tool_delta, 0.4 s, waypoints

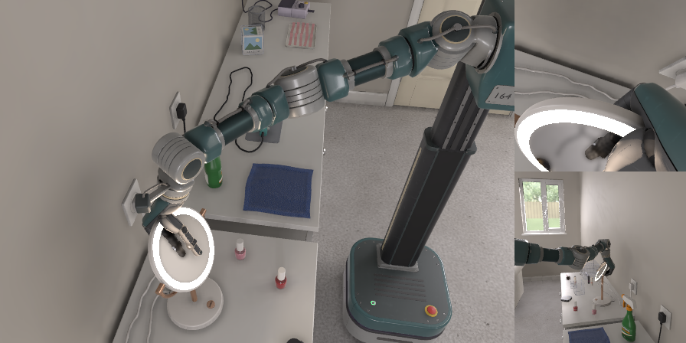R -164 711 470, 35 88 -34, -85 45 29, 35, tips 15 -6 124, 20 44 119, 5 45 117, -11 44 114, -24 48 104. Camera 932, 0 71 70, 100 0 0

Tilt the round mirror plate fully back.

R497507510506500502501t500500500i500502501m500502501r500503501l500501500
